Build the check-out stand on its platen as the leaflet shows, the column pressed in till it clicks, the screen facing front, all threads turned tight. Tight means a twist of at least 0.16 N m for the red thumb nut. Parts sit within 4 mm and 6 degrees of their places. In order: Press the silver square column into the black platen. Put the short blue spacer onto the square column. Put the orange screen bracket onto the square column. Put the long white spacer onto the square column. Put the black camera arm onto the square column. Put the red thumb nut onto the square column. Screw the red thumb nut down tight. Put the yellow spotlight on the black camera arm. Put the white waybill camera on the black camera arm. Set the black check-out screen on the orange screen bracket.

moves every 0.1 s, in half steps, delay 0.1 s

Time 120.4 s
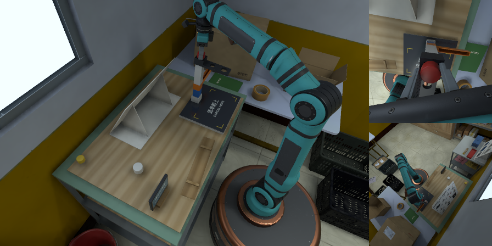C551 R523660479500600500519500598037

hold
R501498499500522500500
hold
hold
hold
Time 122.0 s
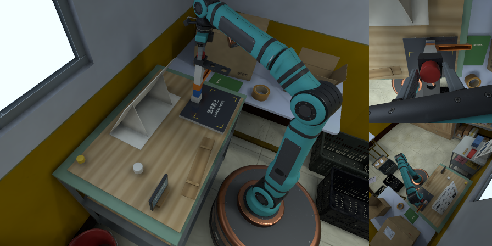C551 R523660480500600500507500600048

R503498497500350500500
R503498497501352499500
R500498497503352500500
R501496496503352500500
R501496496501352501500
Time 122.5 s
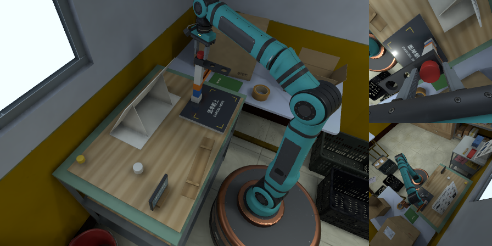C551 R524660480500600500424500565048

R503496497500352500500
R501498499500352500500
R501498499500352500500
R500498497501350501500
R501498496501350501500
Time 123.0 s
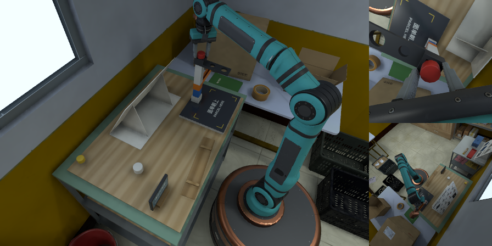C551 R524660480501600500409500458048

R501498496500350500500
R503496497500352500500
R501496499500352500500
R501496499500352500500
R500498497500352500500
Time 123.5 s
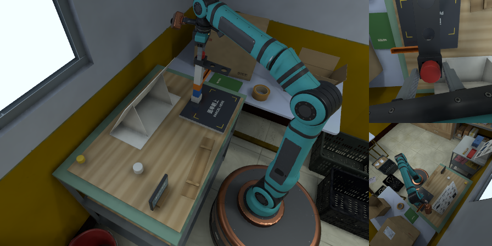C551 R524660480500600501491501400048

R500498497500352500500
R500498497499352499500
R501496499499352499500
R501498499499352499500
R501498499499352499500
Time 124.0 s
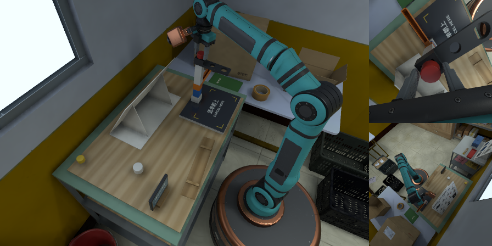C551 R524660479500600501574501433048

R501498496499352499500
R501496496499352499500
R501496496500376500500
R501498499500420500500
R501498499
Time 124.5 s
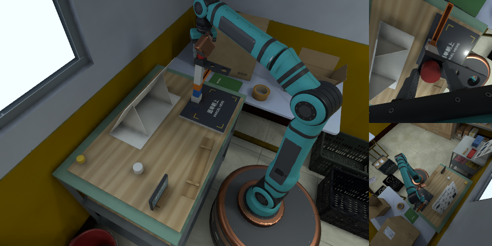C551 R524660479499600500594500534048

hold
R500498497501498499500
hold
hold
R503496497500500500481
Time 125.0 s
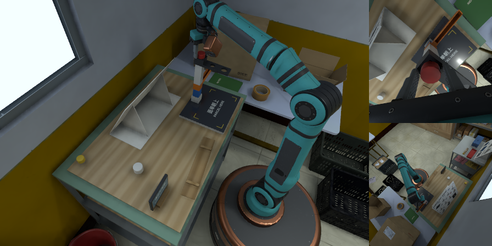C551 R524660480500600501590500543048

hold
hold
hold
R500496497500508500500
R500498497500544500500
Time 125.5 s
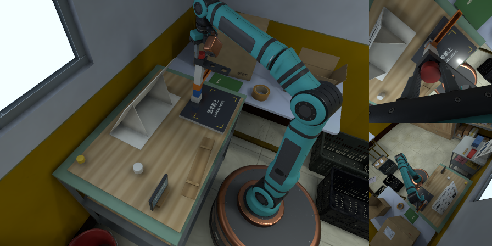C551 R524660480500600500590500543037

R500498497500588500490
R501498496500622500500
R501498496500638500500
R501498496501642501500
R500498497500642503500
